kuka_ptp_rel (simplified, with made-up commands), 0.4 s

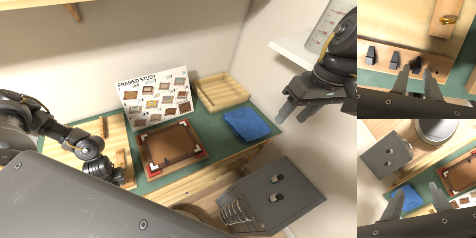R joints 132 24 -114 117 -68 32 157, 450 -170 462, 0 0 -100, -42 91 0, 50. L joints 55 62 -121 130 -42 -48 0, 198 356 41, 0 0 -100, 65 -76 0, 28. Torso joints 839. Base. Head 20 52. Camera 121 26 768, 58 21 -79, 34 -94 0

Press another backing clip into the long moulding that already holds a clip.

R: PTP_REL {A1 0.01, A2 -0.02, A3 0.03, A4 0.02, A5 0.00, A6 0.01, A7 0.05}
L: PTP_REL {A1 -1.05, A2 -0.24, A3 0.21, A4 -1.22, A5 1.54, A6 0.13, A7 -1.55}
